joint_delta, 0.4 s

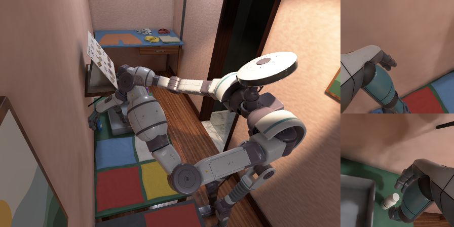R joints 66 55 -9 43 53 -61 -15, 748 -878 109, 0 1 -100, 94 -34 -1, 50, tips 22 23 153, 30 93 154, 5 94 155. L joints 101 9 -53 89 40 -108 56, 785 -101 445, 0 0 -100, -100 0 0, 119, tips 22 14 152, 30 -130 154, 6 -130 154. Torso joints 496. Base. Camera 758 682 1110, -26 -74 -62, -96 28 7

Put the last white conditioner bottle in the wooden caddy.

R507476497453492543474501t500500500m500500500 L500500500500500501500500 B500500500
